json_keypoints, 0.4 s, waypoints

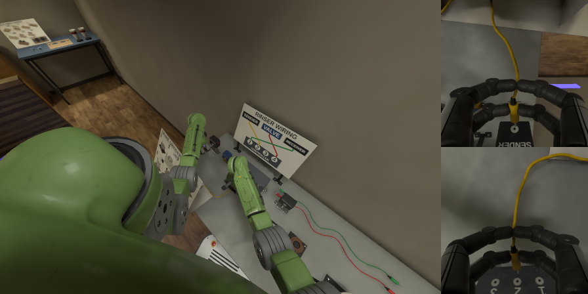R 414 131 58, 0 0 -100, 31 95 0, 0, tips 19 -8 131, 18 6 132, -18 11 129, -18 -12 130. L 510 413 110, 0 0 -100, 31 95 0, 0, tips 18 9 131, 18 -5 130, -18 -12 130, -18 11 129. Base. Camera 98 40 874, 52 30 -80, 50 -87 0
{"right": {"points": [414.2, 131.7, 178.4, 411.2, 121.8, 58.5, 417.4, 140.8, 58.4], "thumb": [18.5, -8.0, 131.2], "index": [18.4, 5.7, 131.7], "middle": [-18.4, 11.3, 129.4], "ring": [-18.4, -11.5, 129.7]}, "left": {"points": [509.8, 413.0, 230.4, 513.0, 422.9, 110.4, 506.9, 403.9, 110.3], "thumb": [18.3, 9.3, 130.8], "index": [18.4, -4.8, 130.2], "middle": [-18.4, -11.9, 129.5], "ring": [-18.4, 11.1, 129.0]}, "base": [0.0, 0.0, 0.000]}

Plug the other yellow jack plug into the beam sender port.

{"right": {"points": [431.0, 124.7, 167.5, 428.0, 114.7, 47.5, 434.3, 134.1, 47.5], "thumb": [18.5, 4.1, 122.2], "index": [18.4, -13.4, 117.4], "middle": [-18.4, -4.7, 119.9], "ring": [-18.4, 5.4, 119.3]}, "left": {"points": [522.8, 408.6, 217.8, 525.6, 418.1, 97.8, 519.4, 399.1, 97.8], "thumb": [18.3, -2.5, 122.7], "index": [18.4, 12.1, 118.6], "middle": [-18.4, 4.9, 119.9], "ring": [-18.4, -4.7, 120.1]}, "base": [0.1, 0.2, 0.000]}
